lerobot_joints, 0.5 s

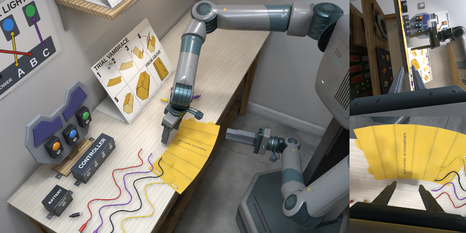R joints 87 30 -109 94 -106 74 -65, 659 -188 43, 15 -14 -98, 72 70 1, 79. L joints 37 7 -119 103 -62 -87 12, 406 -158 1, 86 -50 0, 0 0 100, 26. Torso joints 797. Base. Camera 832 626 1090, -15 -65 -75, -97 23 0
{"right_j1.pos": 86.7, "right_j2.pos": 29.6, "right_j3.pos": -109.0, "right_j4.pos": 93.7, "right_j5.pos": -106.2, "right_j6.pos": 73.8, "right_j7.pos": -65.1, "right_grip.pos": 62, "left_j1.pos": 36.7, "left_j2.pos": 7.5, "left_j3.pos": -119.4, "left_j4.pos": 102.7, "left_j5.pos": -61.9, "left_j6.pos": -87.0, "left_j7.pos": 11.6, "left_grip.pos": 20, "t1.pos": 796.8, "forward.pos": 0.0, "left.pos": 0.0, "turn_left.pos": 0.0}

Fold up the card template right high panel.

{"right_j1.pos": 86.3, "right_j2.pos": 46.4, "right_j3.pos": -108.0, "right_j4.pos": 114.4, "right_j5.pos": -105.6, "right_j6.pos": 76.2, "right_j7.pos": -25.1, "right_grip.pos": 62, "left_j1.pos": 39.1, "left_j2.pos": 4.4, "left_j3.pos": -116.6, "left_j4.pos": 96.7, "left_j5.pos": -58.4, "left_j6.pos": -83.3, "left_j7.pos": 14.1, "left_grip.pos": 0, "t1.pos": 797.0, "forward.pos": 0.1, "left.pos": 0.1, "turn_left.pos": 0.0}
